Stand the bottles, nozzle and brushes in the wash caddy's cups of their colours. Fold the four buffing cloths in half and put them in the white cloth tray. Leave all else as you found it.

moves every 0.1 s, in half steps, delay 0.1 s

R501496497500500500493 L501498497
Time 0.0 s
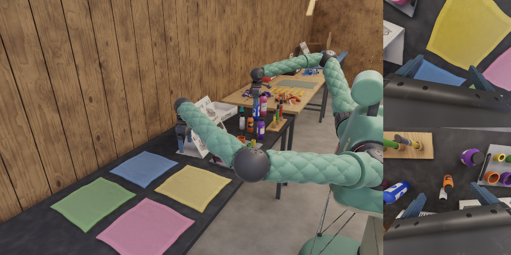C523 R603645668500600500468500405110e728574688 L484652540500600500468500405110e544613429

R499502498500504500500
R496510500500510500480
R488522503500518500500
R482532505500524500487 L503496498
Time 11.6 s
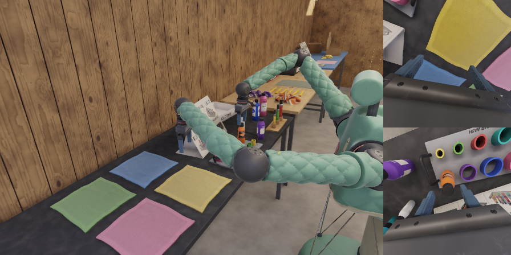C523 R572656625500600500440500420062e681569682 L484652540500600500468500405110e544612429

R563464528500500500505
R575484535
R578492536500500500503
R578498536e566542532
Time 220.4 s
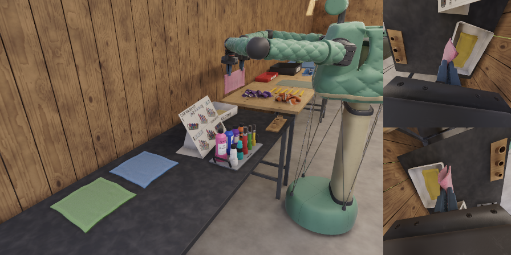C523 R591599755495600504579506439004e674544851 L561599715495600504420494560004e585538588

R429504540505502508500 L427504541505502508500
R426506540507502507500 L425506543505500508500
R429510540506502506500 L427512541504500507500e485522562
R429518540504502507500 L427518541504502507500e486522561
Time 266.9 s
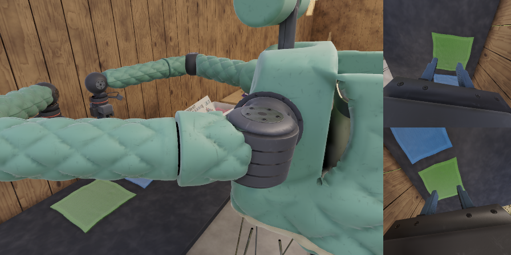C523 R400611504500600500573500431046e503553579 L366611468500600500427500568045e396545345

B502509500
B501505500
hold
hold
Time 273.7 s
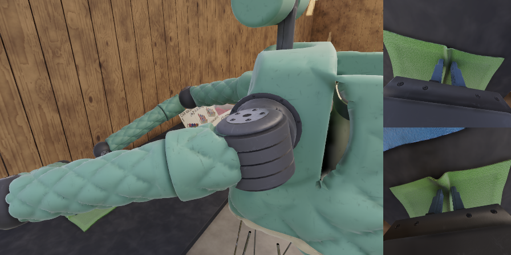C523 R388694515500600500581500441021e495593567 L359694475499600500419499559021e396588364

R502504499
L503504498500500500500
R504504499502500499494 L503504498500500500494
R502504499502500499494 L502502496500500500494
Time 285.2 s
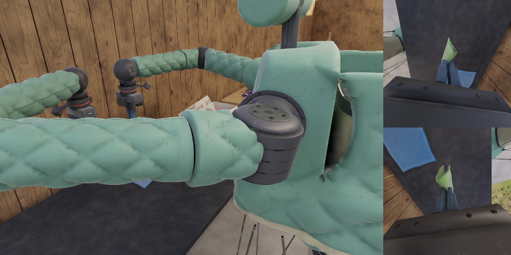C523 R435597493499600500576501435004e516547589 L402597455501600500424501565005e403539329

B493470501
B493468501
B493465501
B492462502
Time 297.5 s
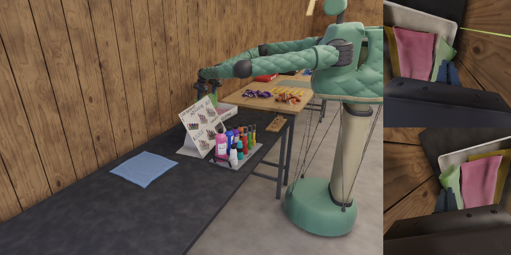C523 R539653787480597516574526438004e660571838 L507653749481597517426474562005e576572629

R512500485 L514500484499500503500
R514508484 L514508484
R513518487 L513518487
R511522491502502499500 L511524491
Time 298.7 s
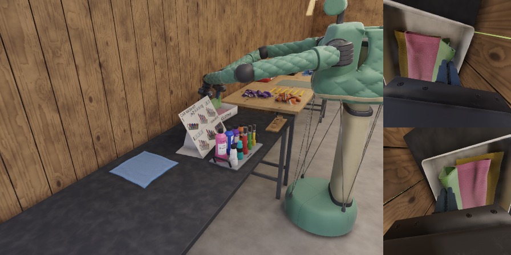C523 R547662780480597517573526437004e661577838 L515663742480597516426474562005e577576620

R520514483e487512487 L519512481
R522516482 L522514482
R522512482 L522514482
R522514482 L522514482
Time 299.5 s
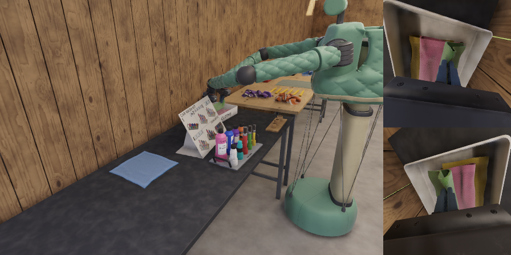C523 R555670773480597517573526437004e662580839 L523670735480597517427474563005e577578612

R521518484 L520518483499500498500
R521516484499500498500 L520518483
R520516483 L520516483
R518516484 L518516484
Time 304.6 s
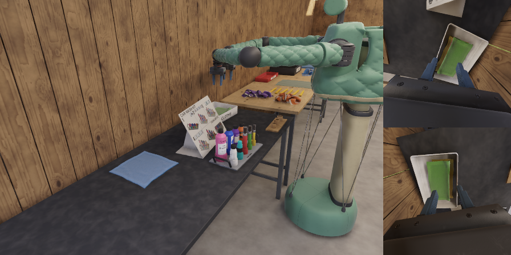C523 R567616761498600501586502450046e665558843 L543616720498600501414498551046e578550597

R503466498 L507466496498496497500e498494515
R502478499499498498500 L504478500
L504492500
hold
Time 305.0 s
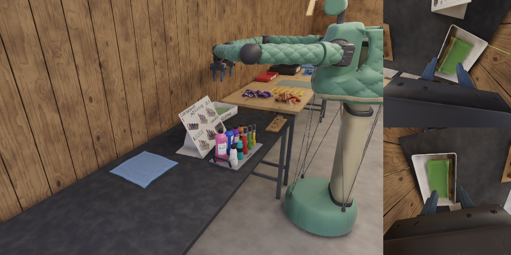C523 R567611761500600500587500451046e664554843 L544611719500600500413500549046e578546597

R503498498
hold
hold
hold
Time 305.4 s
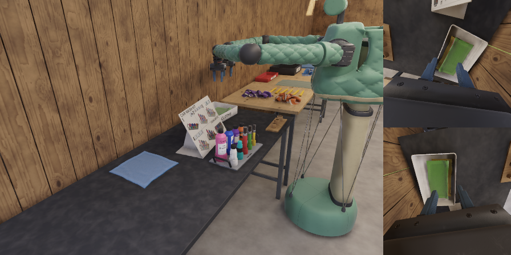C523 R567611761500600500587500451046e664554843 L544611719500600500413500549046e578546597

B500502499
B500505499
B500508498
B499511497
B499514496
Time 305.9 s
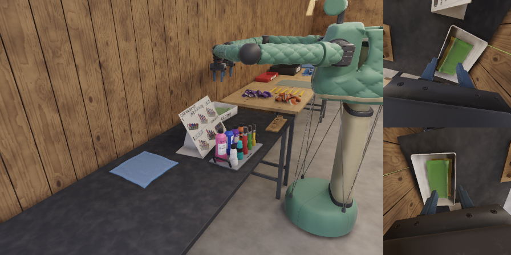C523 R567611760500600500587500451046e664554841 L544611719500600500413500549046e578546596

B499516496
B499518496
B499521495
B499525494
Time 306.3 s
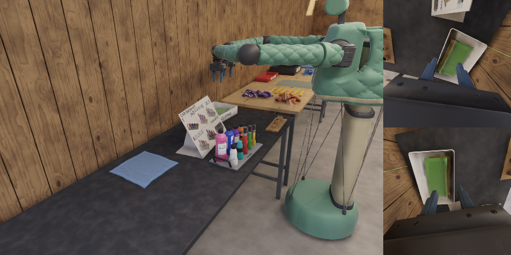C523 R566611756500600500587500450046e665554836 L543611715500600500413500550046e575546592

B499528493
B499530492
B499532492
B498534492
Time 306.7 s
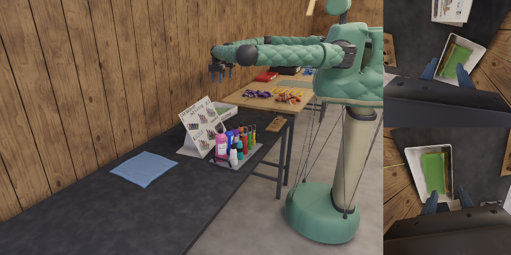C523 R565611749500600500586500448046e665554827 L540611708500600500415500552046e570546584

B498537491
B499539490
B499542489
B498544489
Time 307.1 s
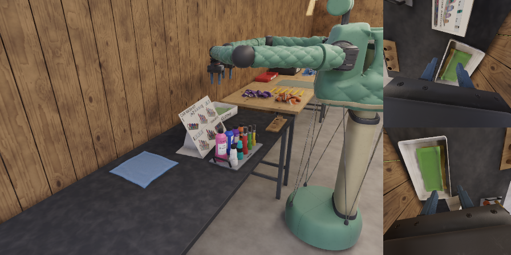C523 R563611739500600500584500446046e665554815 L537611699500600500416500554046e564546575

B498545489
B498549488
B498550487
B498552487
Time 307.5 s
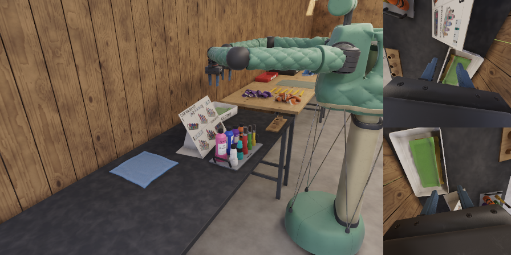C523 R560611727500600500582500443046e664554799 L533611688500600500418500557046e555546563

B498554486
B498555486
B498557486
B498560485
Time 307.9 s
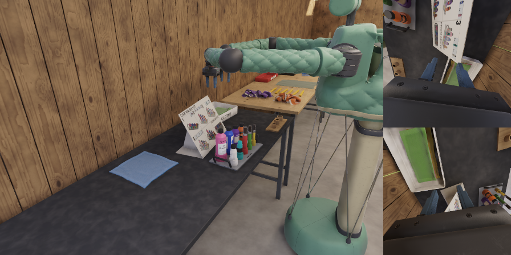C523 R556611713500600500580500440046e663554781 L527611675500600500420500560046e545546549

B498561485
B498563484
B498563484
B498565484
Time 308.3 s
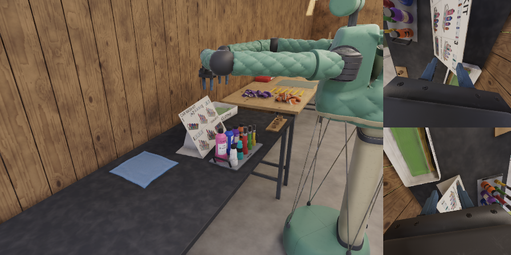C523 R550611697500600500577500437046e660554761 L520611661500600500423500563046e533546534

B497564484
B497566483
B498567483
B498569483
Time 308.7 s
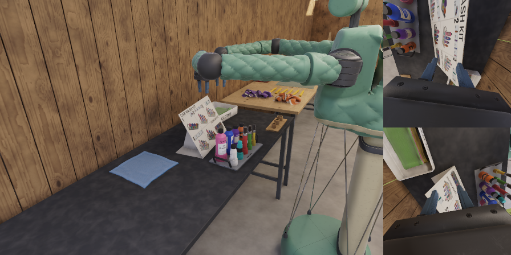C523 R544611681500600500574500433046e657554739 L512611645500600500426500567046e518546519

B498567483
B498570483
B498569483
B497570482
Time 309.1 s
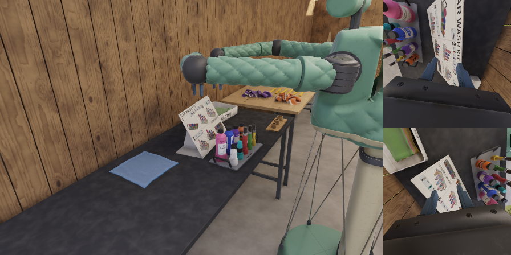C523 R536611664500600500571500429046e652554716 L503611630500600500429500571046e503546503

B497569482
B497572482
B498572482
B498570483
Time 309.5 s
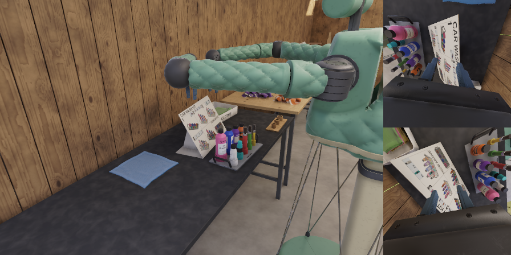C523 R528611647500600500567500426046e646554693 L493611615500600500433500574046e486546488

B498571483
B498571482
B498571481
B497570482
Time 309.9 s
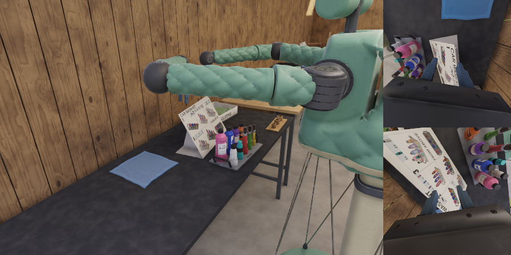C523 R518611630500600500563500422046e638554670 L481611600500600500437500578046e468546474

B497568483
B498567484
B498568483
B498565483
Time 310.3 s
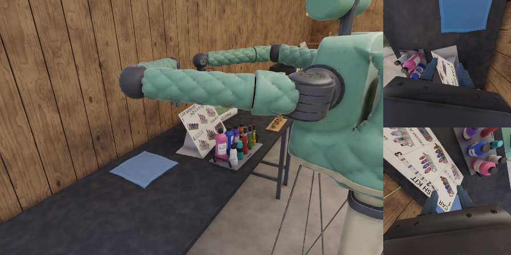C523 R508611614500600500559500419046e630554648 L470611586500600500441500581046e450546460

B498565484
B498564484
B498562484
B498561485
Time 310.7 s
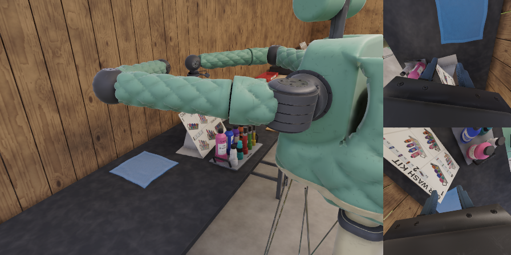C523 R497611599500600500555500417046e621554627 L457611573500600500445500583046e432546449

B497560485
B497558485
B498556486
B498556486
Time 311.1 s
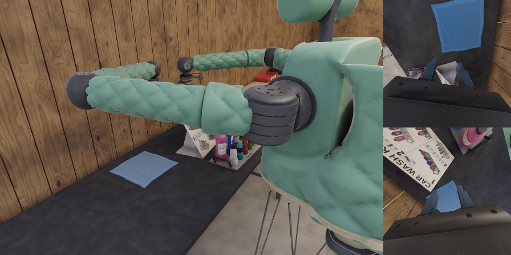C523 R487611586500600500552500414046e612554609 L446611562500600500449500586046e416546439

B498554486
B498551487
B498549488
B498548488
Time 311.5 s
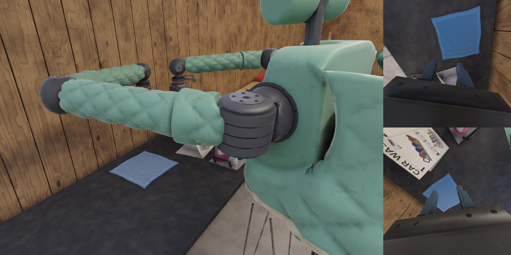C523 R477611575500600500548500412046e603554593 L436611552500600500452500588046e400546431

B499546489
B499543489
B498540490
B498538490
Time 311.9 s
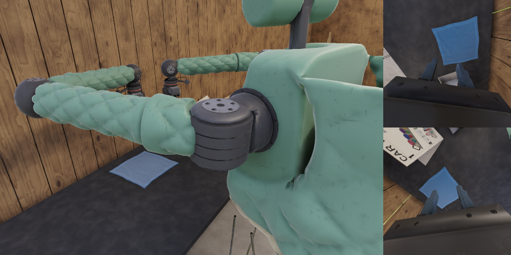C523 R469611566500600500545500411046e595554580 L426611544500600500455500589046e387546424

B499536491
B499534491
B499532492
B499529493
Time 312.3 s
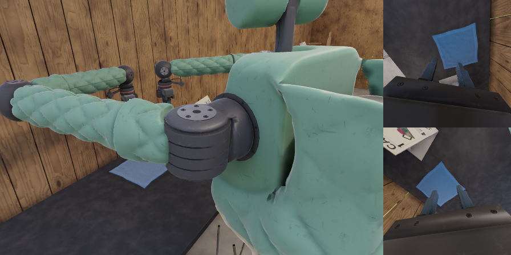C523 R462611559500600500543500410046e589554569 L419611539500600500457500590046e376546419

B499526494
B499524494
B499520495
B499517495
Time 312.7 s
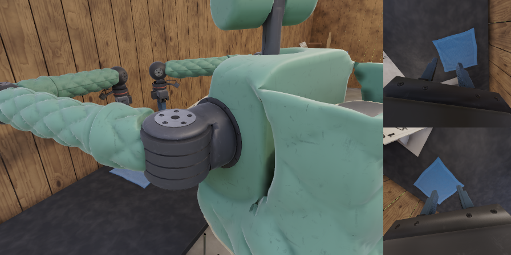C523 R456611554500600500541500409046e583554562 L413611534500600500459500591046e368546416

B499515496
B499513497
B499510498
B500507498
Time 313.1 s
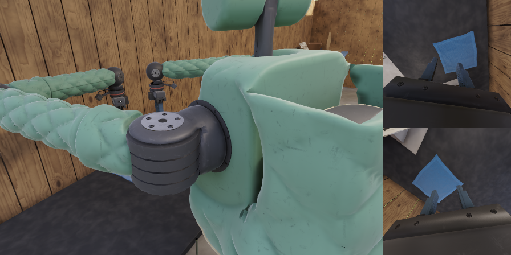C523 R453611551500600500540500408046e581554557 L410611532500600500460500592046e364546414

B500504499
hold
hold
hold
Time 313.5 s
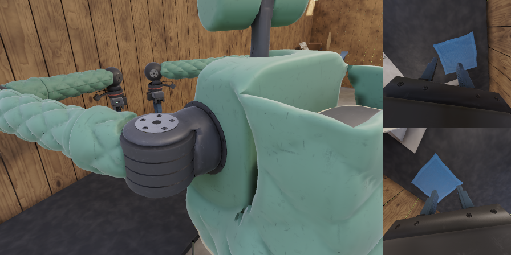C523 R452611550500600500540500408046e579554556 L409611531500600500460500592046e362546413

hold
hold
hold
R497504503500498500500 L499506497500498500500
R495514509500494500500 L500514500500494500500
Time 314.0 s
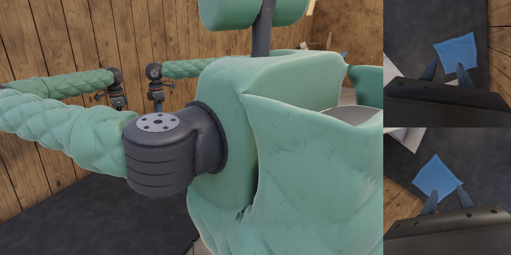C523 R453611550500600500540500408046e580554556 L409611531500600500460500592046e362546413

R491526518500490500500 L499524504500490500500
R488532526500488500500 L497532508500486500500
R484542532500484500500 L497544509500484500500
R480550535500480500500 L497550509502482501500
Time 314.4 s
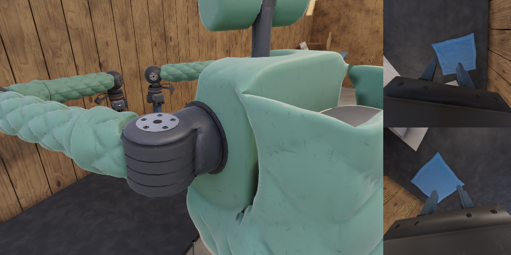C523 R451616554500600500545500411046e578557556 L409616532500600499455501589046e362549414

R478554537502480501500 L497554509502480501500e513532528
R477552538502480501500 L496556511500478500500e514534526
R479554539502480501500e455530496 L498554512500478500500e514534531
R480556537500480500500 L500556511500480500500
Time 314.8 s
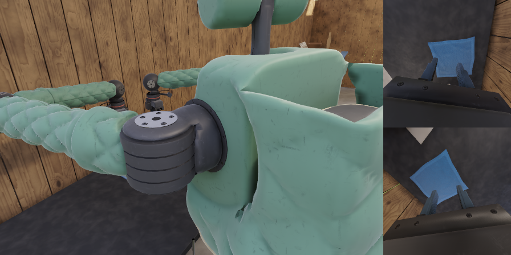C523 R446627562500600500557500418046e573562556 L408627535500600500443500582046e364554417

R475550538502480501500 L499552515502480501500
R476554536502480501500 L500556513502480501500
R476556536502480501500 L500556513500480500500
R476556536500480500500 L501554515500480500500e523536536
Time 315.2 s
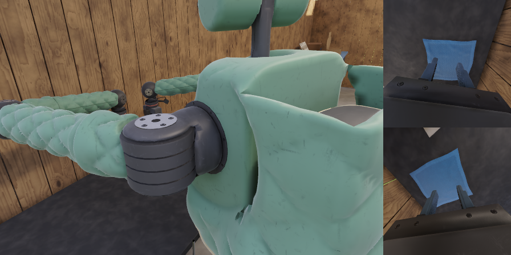C523 R441639570500600500569500427046e567568555 L407639538500600500431500573046e365561420

R477560534500482500500e443534487 L501558515500482500500
R480566531502484501500 L501564513502484501500
R486570527501486503500 L502574511502486501500
R489578517501490503500 L503580510500490500500
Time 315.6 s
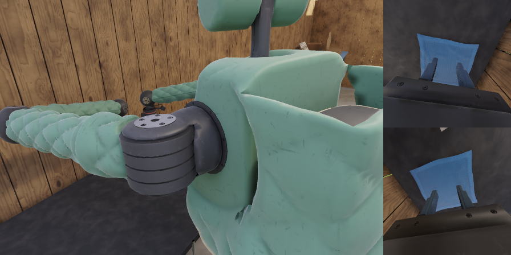C523 R436652578501600500578499437046e559573553 L407652542500600500422500563046e368567424

R494586515502494501500 L503584510500494500500
R498584510e456552481 L504584508e529556530
R500576506e460546481 L502576505e529550532
R502562505e466542483 L502562505e528544527
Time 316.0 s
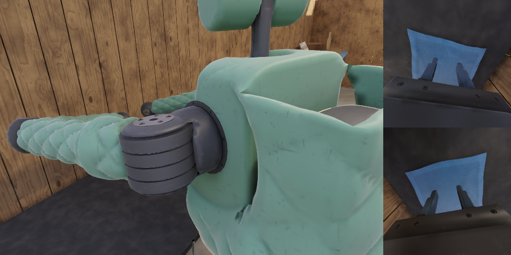C523 R435670582500600500581500441046e555583551 L407670544501600499419501559046e372577428

R502546501e468540484 L502546501
R503530499e469530486 L502532501
R501514498 L502514501
hold
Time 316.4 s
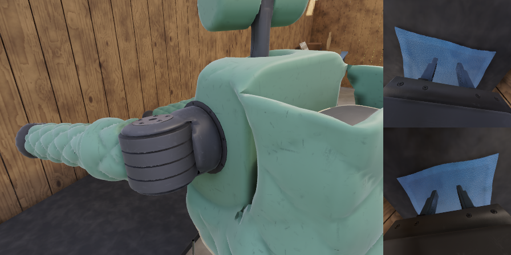C523 R435681583500600500581500441046e553588549 L408681545500600500419501559046e374582430

hold
hold
hold
R501518498500498500500 L499518497
R501538498 L501538498
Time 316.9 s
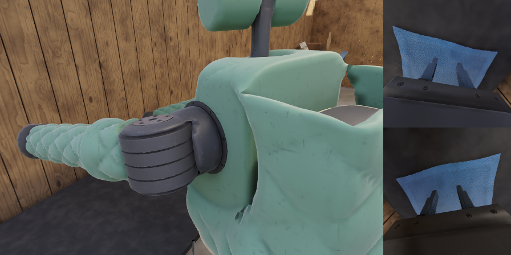C523 R435682583500600500581500441046e553588549 L408682545500600500419500559046e374583430

R503552499 L501550496501498503500
R503546499 L501544498
R501526498 L500526496
L501506498
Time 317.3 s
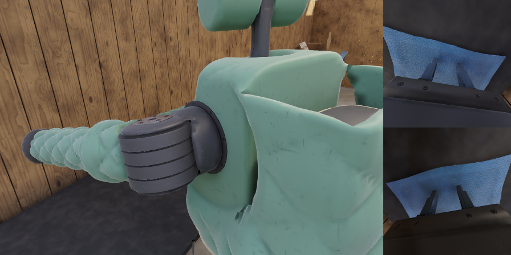C523 R435692583500600500581500442046e551594547 L408691545499600500419499558046e376588431

R501496496 L501494498
hold
hold
hold
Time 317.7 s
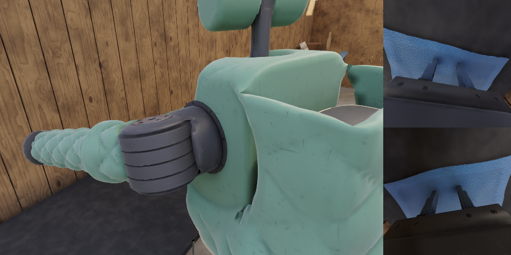C523 R435693583500600500581500442046e551595547 L408693545499600500419499558046e377589431

L500498500
R499496497
hold
hold
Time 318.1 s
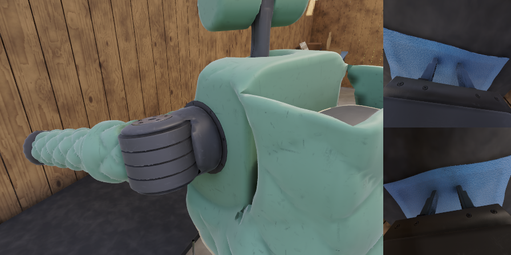C523 R435693583500600500581500442046e550595547 L407693545499600500419499558046e377589431

hold
R501498498 L499498497
R501500498 L499502497
R501504498 L501504498
R501504498 L503504499
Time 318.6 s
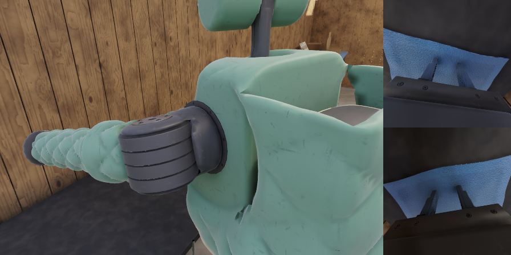C523 R435693583500600500581500442046e550595547 L407693545499600500419499558046e377589431

R501504498 L501504498
hold
R501504498
hold
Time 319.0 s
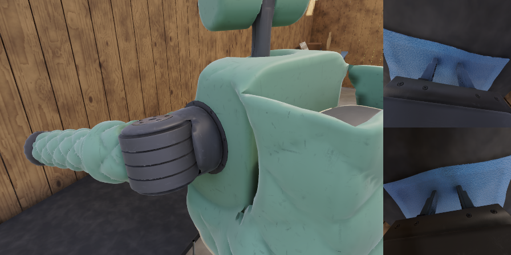C523 R435694583500600500581500442046e550595547 L407693545499600500419499558046e377590431

R501504498500500500490 L503504499500500500490
R501504498500500500490 L503504499500500500490
R501502498500500500490 L503504499500500500490
R501502498500500500490
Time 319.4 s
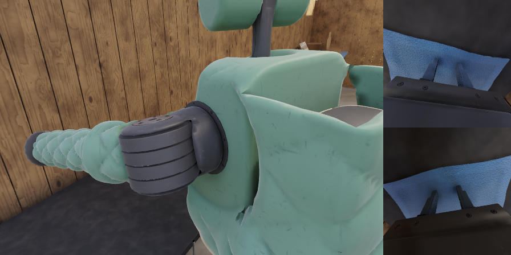C523 R435694583500600500581500442037e549595546 L407694545499600500419499558037e377590431

L501502498
hold
R503504499499500502493 L501502498500500500491
R503502499
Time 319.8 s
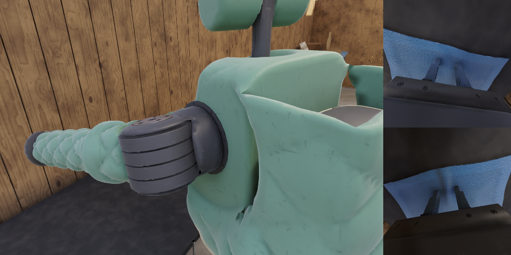C523 R435694583500600500581500442029e549595546 L407694545499600500419500558028e377590431

hold
L501504496
R503502499500500500490 L501504496500500500492
R503502499500500500490
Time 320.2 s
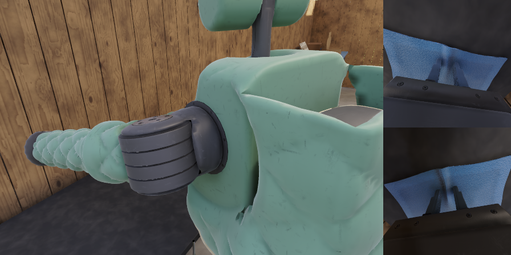C523 R435694583499600500581500442020e550596547 L407694545500600500419500558021e377590431

L501502498
hold
R503504499501500498492 L501504498500500500490
L501504496500500500490
R503502499
